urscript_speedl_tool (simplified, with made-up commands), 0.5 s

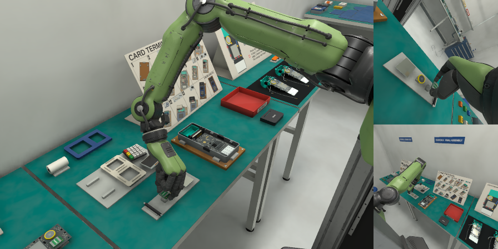R -53 585 532, -22 94 -27, 78 1 -62, 11, tips 15 29 124, 15 66 125, 7 44 68, -10 42 60. Base. Camera 1443, 0 57 82, 100 0 0

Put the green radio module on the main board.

speedl(in_tool([-0.028, -0.001, -0.075, 0.00, 0.00, 0.00]), a=5)
rq_move(255)
set_thumb([0.000, 0.000, 0.000])
set_index([0.000, 0.000, 0.000])
set_middle([0.000, 0.000, 0.000])
set_ring([0.000, 0.000, 0.000])
set_base([0.000, 0.000, 0.000])
